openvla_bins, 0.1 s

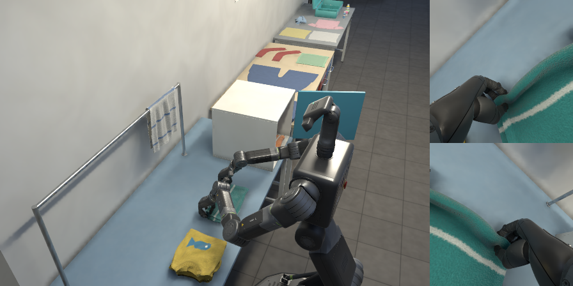R 66 248 2103, 15 84 52, -90 -10 43, 5, tips 21 44 120, 29 65 126, 3 63 126, -12 56 122, -28 58 109. L -29 367 1934, 15 84 52, 90 10 -42, 1, tips 19 -44 121, 29 -59 125, 4 -61 125, -13 -55 122, -28 -57 109. Base. Camera 1439, -2 -82 -58

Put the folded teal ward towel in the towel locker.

129 125 125 129 126 130 0 128 128 128 128 128 128 128 128 128 128 128 128 128 128 128 130 125 125 129 128 131 0 128 128 128 128 128 128 128 128 128 128 128 128 128 128 128 128 128 128
